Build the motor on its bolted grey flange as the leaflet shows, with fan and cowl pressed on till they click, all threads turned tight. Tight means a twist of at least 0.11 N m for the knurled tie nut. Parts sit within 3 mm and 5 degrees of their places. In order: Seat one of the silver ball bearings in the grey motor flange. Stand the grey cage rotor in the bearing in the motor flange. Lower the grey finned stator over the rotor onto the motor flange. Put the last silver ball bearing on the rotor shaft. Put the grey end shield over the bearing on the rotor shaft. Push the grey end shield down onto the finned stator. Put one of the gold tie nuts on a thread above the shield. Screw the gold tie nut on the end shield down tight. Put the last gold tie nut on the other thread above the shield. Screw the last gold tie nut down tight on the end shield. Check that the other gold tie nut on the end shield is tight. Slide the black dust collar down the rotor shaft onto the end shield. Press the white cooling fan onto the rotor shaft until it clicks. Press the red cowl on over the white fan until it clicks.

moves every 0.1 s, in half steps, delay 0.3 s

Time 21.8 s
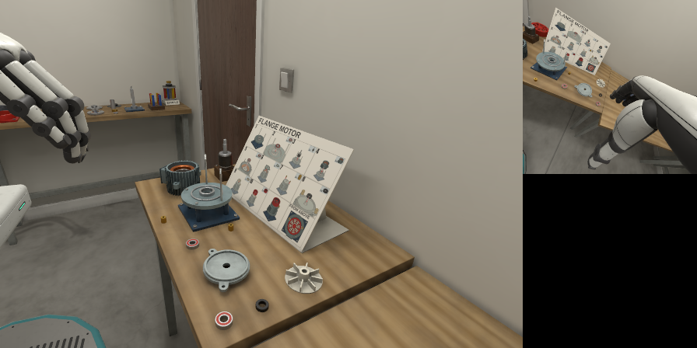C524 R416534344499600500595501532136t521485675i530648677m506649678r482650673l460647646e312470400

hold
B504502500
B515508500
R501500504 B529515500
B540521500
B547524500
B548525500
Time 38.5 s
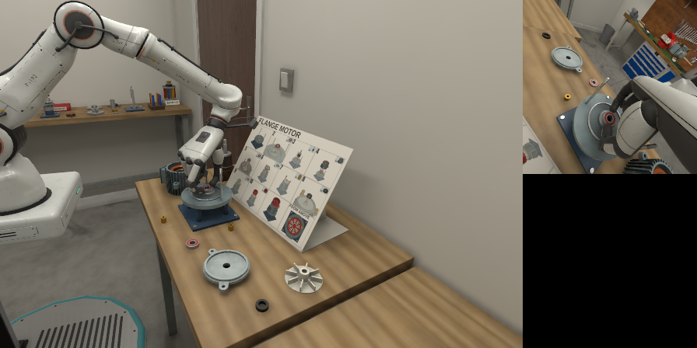C524 R459606457498600498446498416018t524538655i525593656m509564589r486561579l469560572e389493453

Ri500504500m500499508r500498505l502496506
Rm500500509r500498509l500499505
Ri500499500m500500508r500500506l500499503
Rm500499507r500500505l500500502
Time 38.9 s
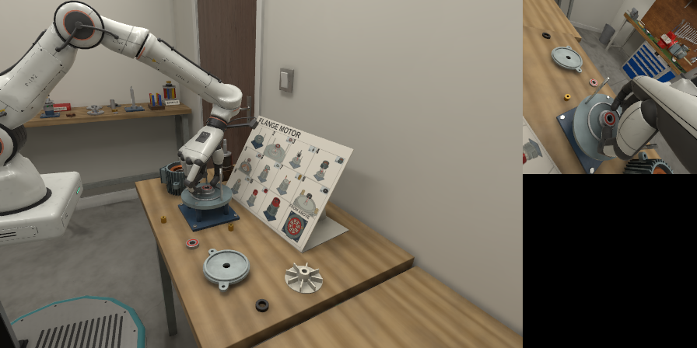C524 R459606457498600498446498416025t523534655i524599656m509563592r486560582l469558574e389493453

Rr500500503l501500502
Rl501500502
Rm500500501r500499502l500500502
R497496499r500499502l500500502
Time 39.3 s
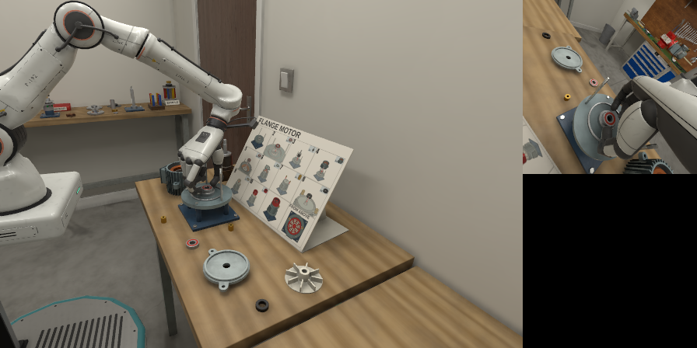C524 R459606457498600498446498416025t523534655i524599656m509562604r486559590l469556580e389493453

R497486499l500500502
R497478499l501500502
R499476498
R499480498l501499501
R499488498
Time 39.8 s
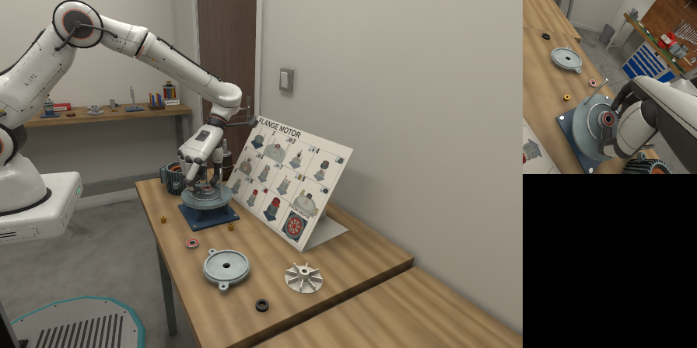C524 R459605457498600498446498416025t523534655i524599656m509562605r486557593l469556583e389493453

hold
hold
hold
hold
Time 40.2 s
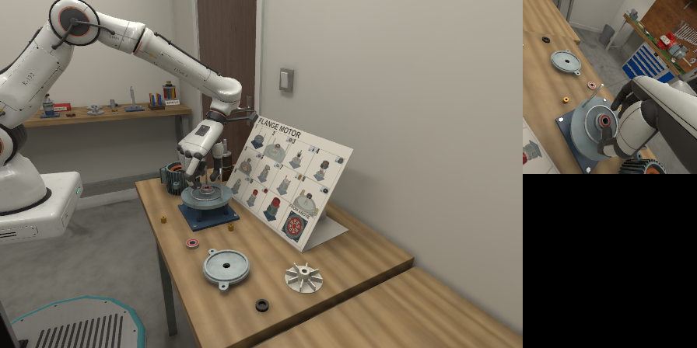C524 R459601457498600499446498416025t523534655i524599656m509562605r486557594l470555584e388491453

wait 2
R497500497t501504500i501497500
R494502496t501506500i501495500
R494502494
R492500494i500495500
R492500494i500495500
R492500496t500501500i500495500
R494500496t500502500i500495500
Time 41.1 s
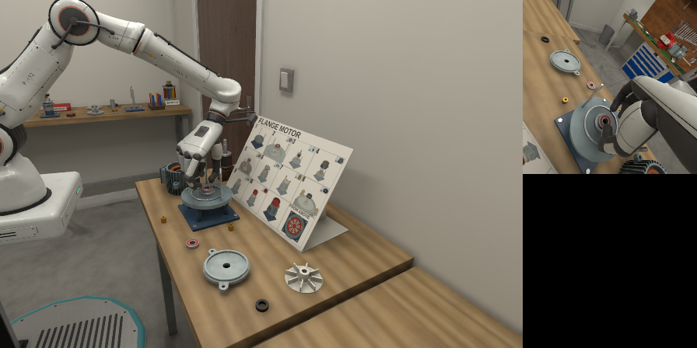C524 R458602456498600498446498416018t524539655i524595656m509562605r486557594l470555584e387491453

Rt500503500i501495500
Rt500504500i501495500
R497498499t500504500i501495500
Rt500504500i500495500
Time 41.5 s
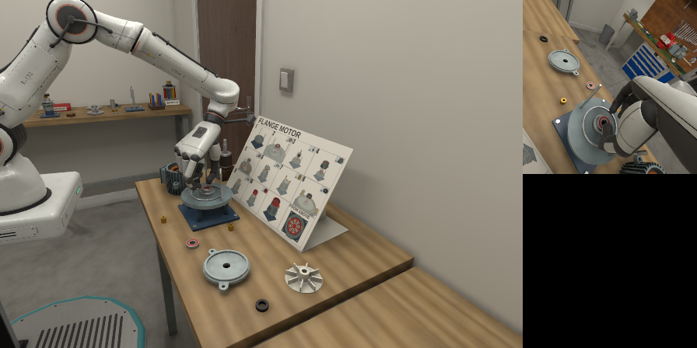C524 R457602455498600499446498416013t524541655i525590657m509562605r486557594l470555584e387490452

Rt500503500i500495500
Rt500504500i500495500
R499500498t500504500i501495500
R499504498t500504500i501494500
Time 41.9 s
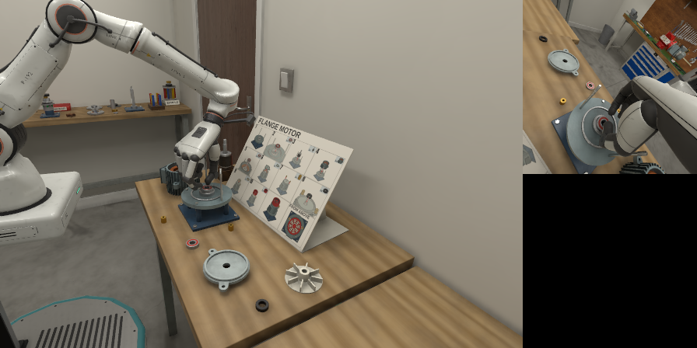C524 R457602455498600499446498416007t524545655i526584657m509562605r486557594l470555584e386490452

R499506498t500504500i501494500
R497506499t500504500
R497506499t500505499
R497506499t500505500
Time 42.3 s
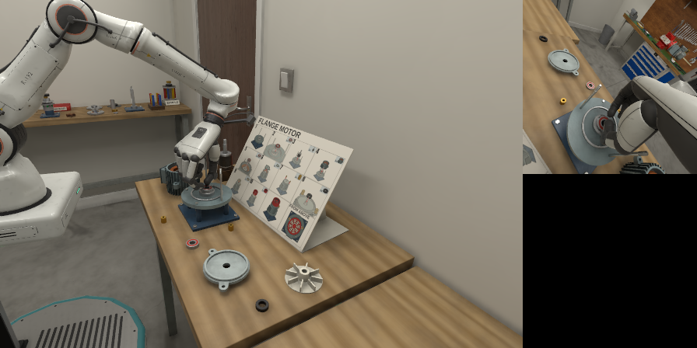C524 R457603455498600499446498416000t524550655i526578657m509562605r486557594l470555584e387491452

R499508498t500505500
R500508500t500505500
R500510500t500502498i500497499r500500499
R499514498t501507496i501491496m500500496r500500496l500501497
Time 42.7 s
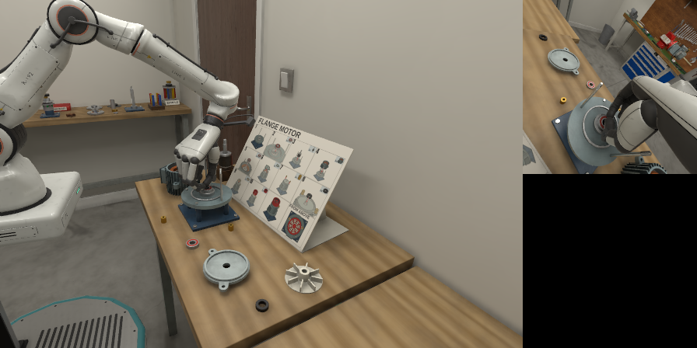C524 R457604455498600498446498416000t524555655i527574657m509562605r486557594l470555584e387491452

R497516499t502512493i502487493l501500496
R497516499t503514493i503487493m500500495r500500496l501501496
R498516501m500500495r500500496l501501496
R498518501r500500496
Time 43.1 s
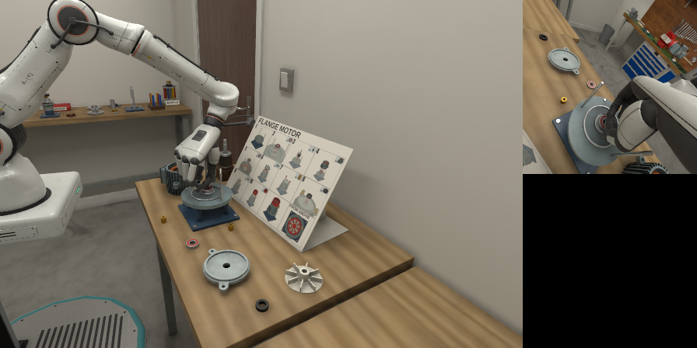C524 R457605455499600498446498416000t524557654i527573655m509562604r486557593l470556584e387491452

R499498498500500500500m500500496r500501496l500501497
Rm500500496r499501496l500501497
Rm500500496r499501496l500501497
R497500499501500502500m500500496r499501496l500501497
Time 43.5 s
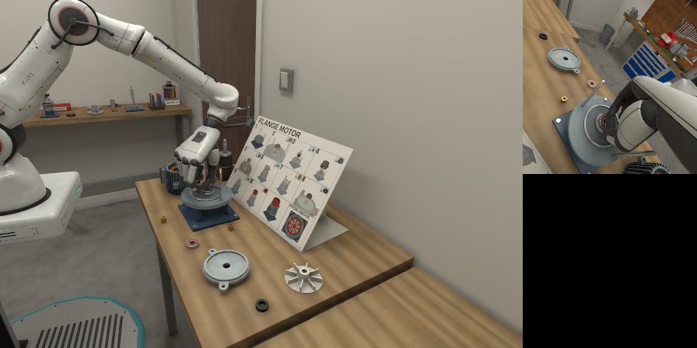C524 R457606455499600498446498416000t524558653i527572654m509562598r486557588l470557579e388491453

Rm500500496l500501497
Rm500501497r500502498l500501498
hold
R500492500t502507495i502494496m500500501r500501501l500500501
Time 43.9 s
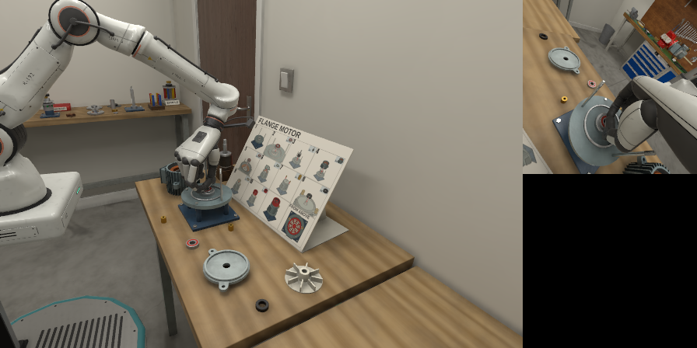C524 R457606455498600498446498416000t524557654i527572655m509562593r486558582l469558574e388491452

R500482500t500493501i499509500m500500503r500497504l500499502
R503474501t500481502i498522501m500499508r500498507l502496508
R506470504t499479503i497523502m499500509r500499506l501497509
R507476508t500485502m499500509r500500504
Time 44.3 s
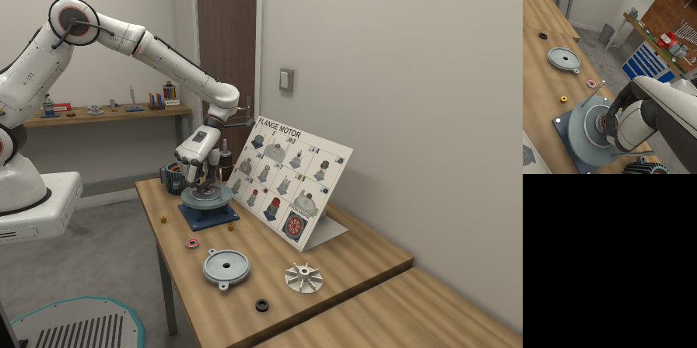C524 R457605455498600499446498416000t524557654i527572655m509563590r486559581l469559573e387491452

R506484506t500495499m500500508r500500503l500500505
R505492502i499501500m500500505r500500503
R502496499t500501499i499499500r500500503
Rr500500503
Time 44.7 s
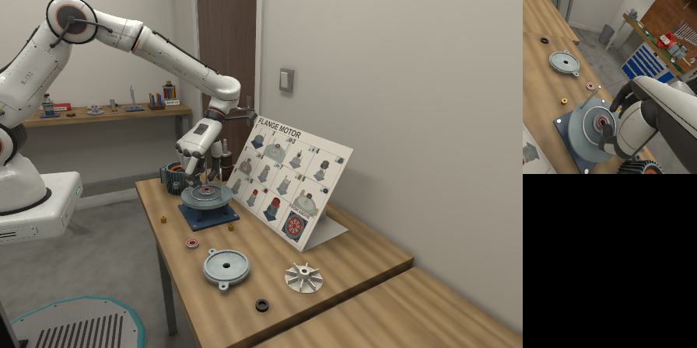C524 R458600457498600499446498416020t524537656i525595657m509562600r486557588l469556582e387491452

Ri500499500r500500503
Rt500501500i500499500
R500502500t500504500i500495500
R503506501
